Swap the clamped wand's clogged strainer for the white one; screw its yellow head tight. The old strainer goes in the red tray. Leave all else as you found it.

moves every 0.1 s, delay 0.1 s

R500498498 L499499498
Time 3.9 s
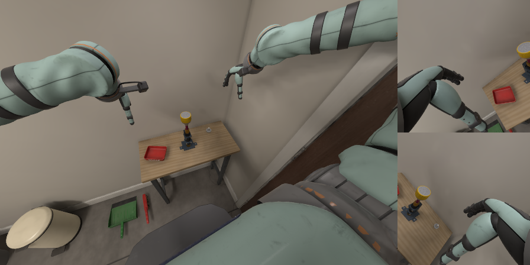C549 R533571368500600500455500590081t513490603i518589604m503590605e594502299 L443571334500600500545500410081t513510603i518411604m503411605e393537269

B501505500
B502517500
L497498498 B504532500
B505544500
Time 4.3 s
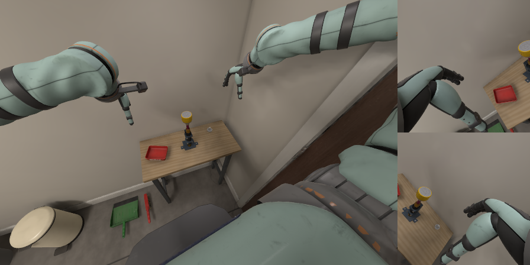C549 R531572367499600499455500590081t513490603i518589604m503590605e592502298 L442571334499600499545500410081t513510603i518411604m503411605e391537268

B506551500
B506552500
B506547500
B504536499
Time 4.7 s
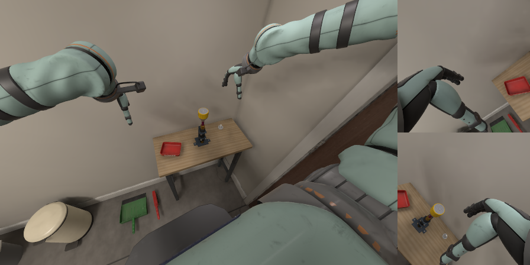C549 R532571368501600500455500589081t513490603i518589604m503590605e598502301 L443571334501600500545500411081t513510603i518411604m503411605e397537270

B502522499
R513502503
hold
hold
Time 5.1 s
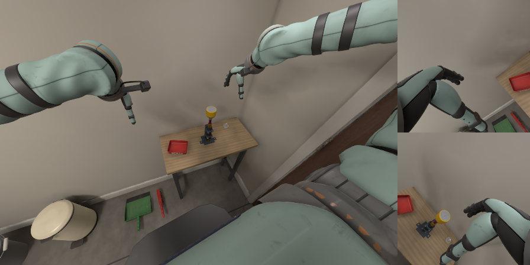C549 R534571368500600500455500590081t513490603i518589604m503590605e597503300 L445571335500600500544500410081t513510603i518411604m503411605e396536271

hold
hold
hold
hold
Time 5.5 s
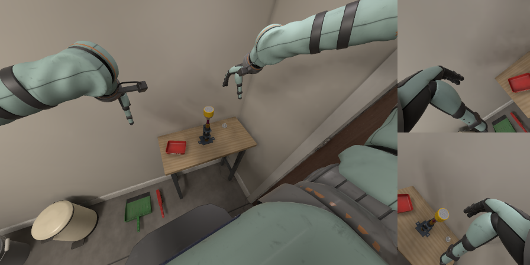C549 R532571368500600500455500590081t513490603i518589604m503590605e593502299 L442571334500600500545500411081t513510603i518411604m503411605e392537269

hold
hold
hold
hold
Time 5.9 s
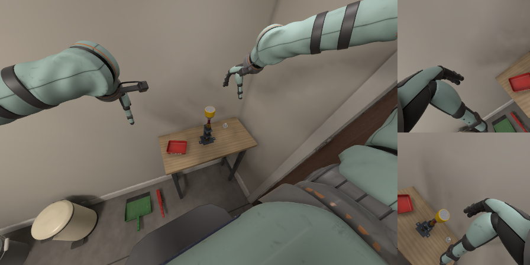C549 R533571368500600500455500590081t513490603i518589604m503590605e594502299 L443571334500600500545500410081t513510603i518411604m503411605e393537269

R502498498
R506498496500500500500e511509499
R512499495499500500500e521519499
R517502494498499501500e527529499
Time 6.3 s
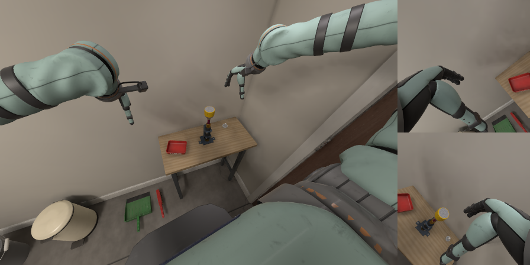C549 R535571367500600499455500589081t513490603i518589604m503590605e597504299 L443571334500600500545500410081t513510603i518411604m503411605e393537269

R518506492498497501500e530538500
R515510490497495501500e529547502
R508514489497493501500e525556506
R497518487497490501500e517564511
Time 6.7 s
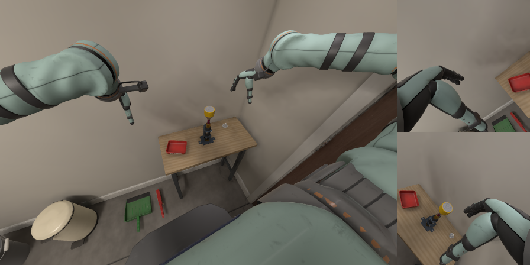C549 R541575364498600495450503587081t513490603i518589604m503590605e609522299 L443571334500600500545500410081t513510603i518411604m503411605e393537269

R486519486497487501500e506566516
R475518485499483500500e494569522 Le501500501
R467514486501482500500e484566524
R463510487502482500500e473558526
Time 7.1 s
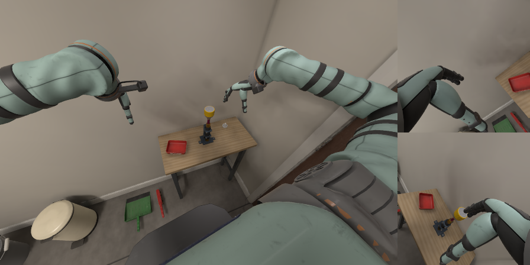C549 R534584359498600493432504573081t513490603i518589604m503590605e613551306 L443571334500600500545500410081t513510603i518411604m503411605e393537269

R462506487503482500500e469549524
R465502487504484500500e469538520
R471499489504487500500e471528516
R479497492504491500500e478519511
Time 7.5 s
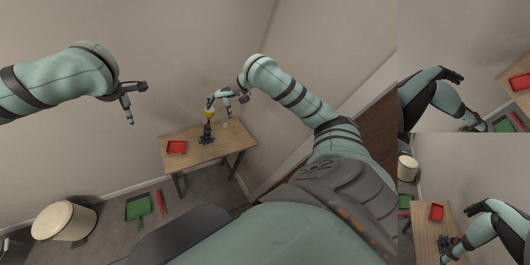C549 R519587354500600497416501554081t513490603i518589604m503590605e600573316 L443571334500600500545500410081t513510603i518411604m503411605e393537269

R488498494502495500500e487510506
hold
hold
hold
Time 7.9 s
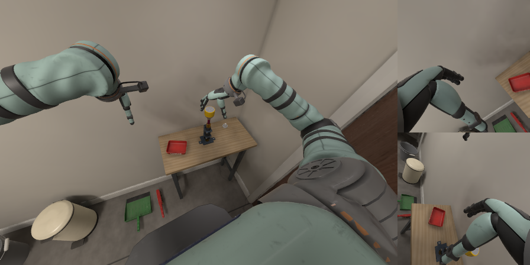C549 R514587353500600500412500548081t513490603i518589604m503590605e594578319 L443571334500600500545500410081t513510603i518411604m503411605e393536269

hold
R499498498
R498497497
hold
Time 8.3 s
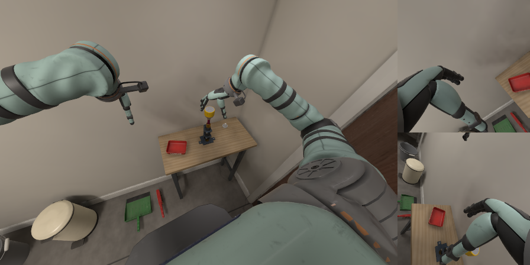C549 R514587353500600500412500548081t513490603i518589604m503590605e594578319 L443571334500600500545500410081t513510603i518411604m503411605e393537269

hold
hold
R495498504500499500500 L502501500498508499500t500495501i500505501m500505500
R488499511 L505505503495518498500
R478501521501498500500 L508511507492528498500i500505501m500505500
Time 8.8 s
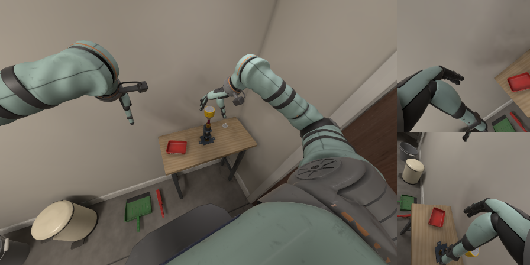C549 R513586353500600500412500548081t513490603i518589604m503590605e593578320 L444572334500600498540498408081t513509604i518412605m503412605e393538269

R469502530501497500500e463508520 L512517510490537498500t500498500i500501500m500501500
R466502534501497500500e457507520 L518522514489540499500t500491501i500505501m500502500
R467502533501497500500e459504517 L522526516489541501500t500498500i500502500m500502500
R477501523501497500500e469502511 L524528514490541503500t500494501i500503500m500503500
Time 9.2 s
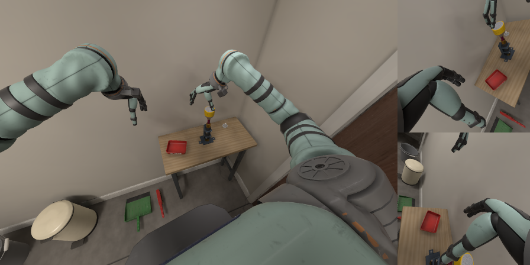C549 R501588366500600499410501544081t513490603i518589604m503590605e579580328 L450579339498599483489483402074t513503605i518418606m503416605e397550273

R486500513 L524529512491541505500t500502499i500499499
R494498505 L519525508496541504500t500502500m500501500
L513521504500540501500
L506515501501532500500t500502500
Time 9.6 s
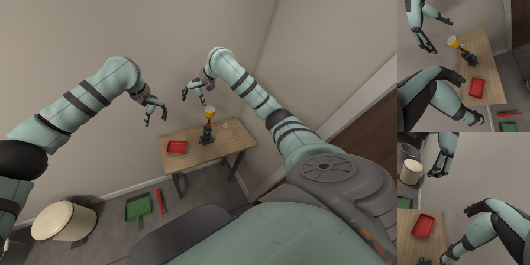C549 R494589373501600500409501542081t513490603i518589604m503590605e569580331 L459592345479595477436469430070t513501605i518419605m503418605e412559280

L501510499501522500500
L499504498500511500500
hold
hold
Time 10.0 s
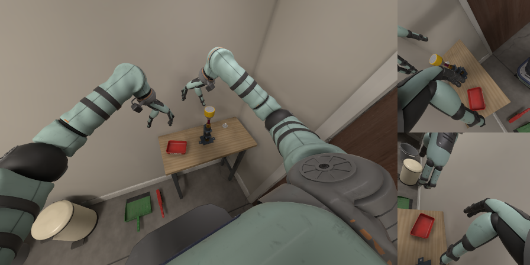C549 R494588373500600500409500542081t513490603i518589604m503590605e569580331 L460598346473595486415469457072t513503605i518418605m503418605e416563282

L501498498501500500500
L500498498
hold
Re488512498
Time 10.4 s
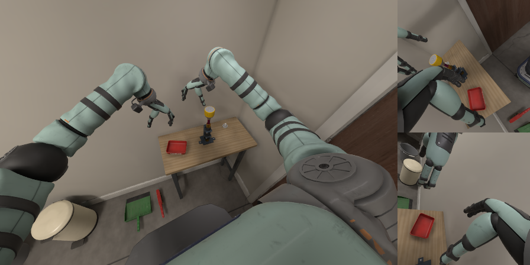C549 R494589373500600500409500542081t513490603i518589604m503590605e569580331 L460597346473595486415469457072t513503605i518418605m503418605e416563282

Re477523495
Re472525493
Re470522492
Re474517493
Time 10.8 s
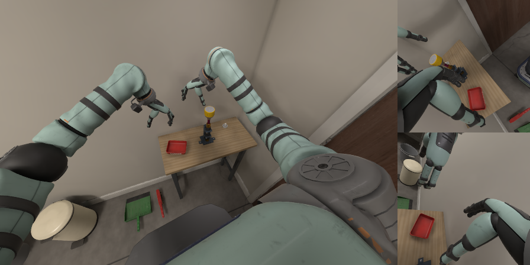C549 R494588373500600500409500542081t513490603i518589604m503590605e562587329 L460597346473595486415469457072t513503605i518418605m503418605e416563282

hold
hold
hold
hold
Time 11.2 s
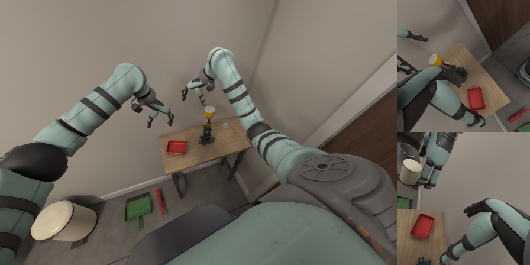C549 R494589373500600500409500542081t513490603i518589604m503590605e556592327 L460597346473595486415469457072t513503605i518418605m503418605e417563282

hold
B503499495
B512495483
L500499500 B523490468
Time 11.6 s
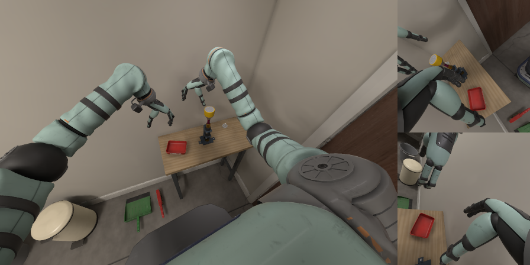C549 R494588374500600500409500542081t513490603i518589604m503590605e555592328 L460597346473595486415469457072t513503605i518418605m503418605e416563283

B533486454
B541482443
B546479436
B547478433
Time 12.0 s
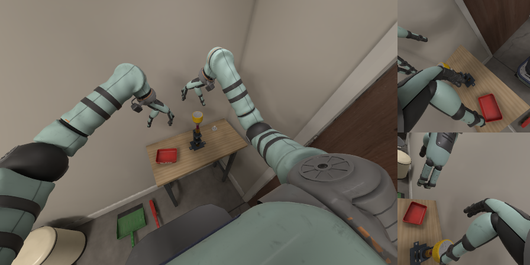C549 R494588374501600501409500542081t513490603i518589604m503590605e555592329 L460597347473595487415470457072t513503605i518418605m503418605e417563284

B545479435
B541481441
B534484451
B524489465
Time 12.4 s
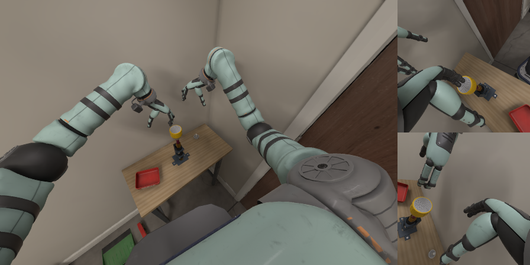C549 R494589372500600500409500542081t513490603i518589604m503590605e556592325 L461598345473595486415469457072t513503605i518418605m503418605e417563280

B514494480
hold
hold
hold
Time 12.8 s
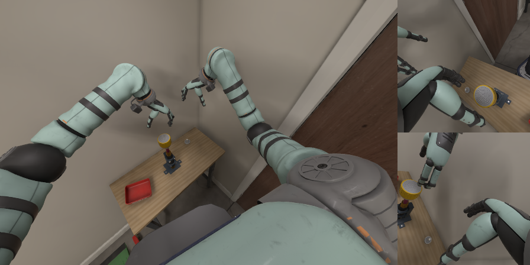C549 R494589372500600500409500542081t513490603i518589604m503590605e555592325 L460598344473595486415469457072t513503605i518418605m503418605e415563279

hold
hold
hold
hold
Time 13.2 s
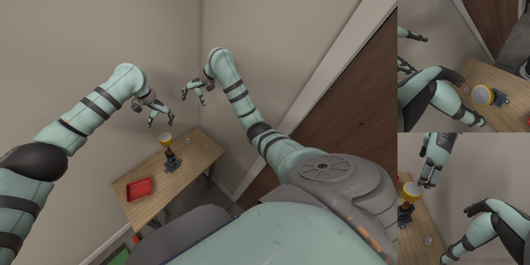C549 R494588374500600500409500542081t513490603i518589604m503590605e555592328 L460597346473595486415470457072t513503605i518418605m503418605e417563283

hold
hold
hold
R500497498 L500498498
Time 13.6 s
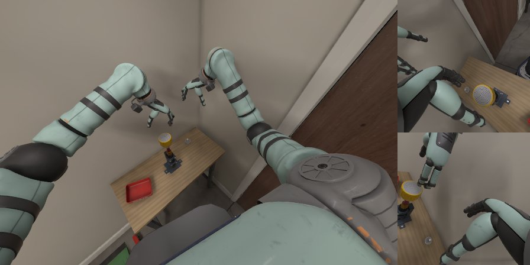C549 R494589373500600500409500542081t513490603i518589604m503590605e555592327 L460597346473595486415469457072t513503605i518418605m503418605e416563282

Re499501504 L500498499e501502502
Re499503506 Le500504503
Re500505508 L499498499e499506503
Re500504510 Le499506504
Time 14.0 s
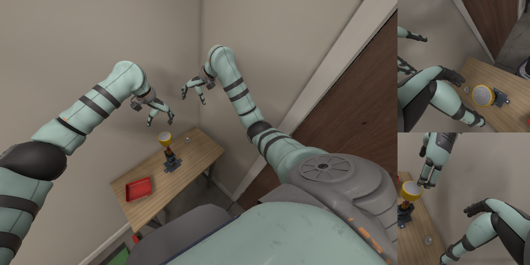C549 R494586373500600500409500542081t513490603i518589604m503590605e556590328 L461595346473595486415469457072t513503605i518418605m503418605e416562282

Re500505511 Le499507504
R499496498e501504511 Le499507505
Re501504511 L500497498e499507505
Re500504510 Le499507505
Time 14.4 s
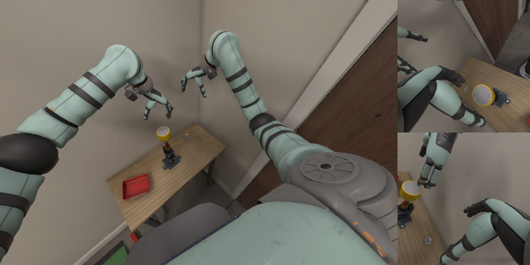C550 R495578371500600500409500542081t513490603i518589604m503590605e557584331 L461587344473595486415469457072t513503605i518418605m503418605e416556282

Re500504508 Le499506504
R500498498e500503507 Le500505503
Re500503505 L500499498e500505503
R499499498 Le501503502
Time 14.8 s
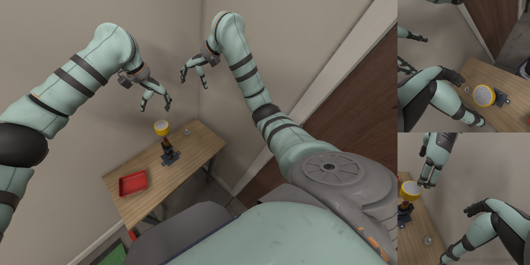C551 R496570369500600500409500542081t513490603i518589604m503590605e559578332 L463579342473595486415470457072t513503605i518418605m503418605e416551281

R499499498
L499499498
R500499498
hold
